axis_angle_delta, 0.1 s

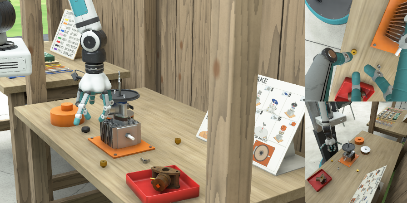R 353 -179 908, 0 1 -100, 91 -41 -1, 33, tips 0 -25 147, 113 -37 129, 15 20 147, -14 20 147, -112 -37 129. Base. Camera 31 -1671 1395, 32 91 -28, 94 -33 0

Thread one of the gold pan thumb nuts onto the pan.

position: 0.8 -2.6 -4.4; rotation: -0.43 0.01 0.90 1.2; gripper: 3.3; thumb: 0.0 0.0 0.0; index: 0.0 0.0 0.0; middle: 0.0 0.1 0.0; ring: 0.0 0.0 0.0; little: 0.1 0.0 0.0
base: 0.0 0.0 0.0
